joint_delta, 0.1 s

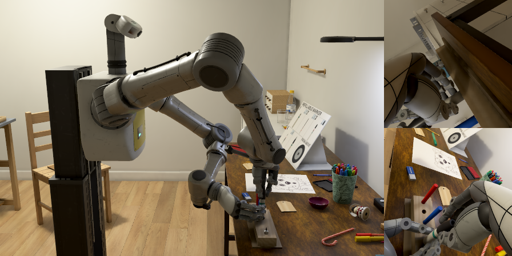R joints 106 59 -135 110 -56 2 158, 546 -134 125, 0 0 -100, 56 83 0, 12, tips 16 34 134, 26 62 135, 7 63 136, -11 47 60. L joints 57 16 -104 100 -34 -72 21, 539 -141 58, 98 9 -20, -7 99 10, 11, tips 16 -34 134, 26 -62 136, 6 -60 135, -11 -58 131. Torso joints 675. Base. Camera 368 -1306 622, -4 97 -23, 100 4 -1

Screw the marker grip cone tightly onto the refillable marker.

R565453399534611407484488t498515496i498494498m500493497r500499500 L502501502505504498497489t501462483i496520491m501510495r500508497 T497 B500500500
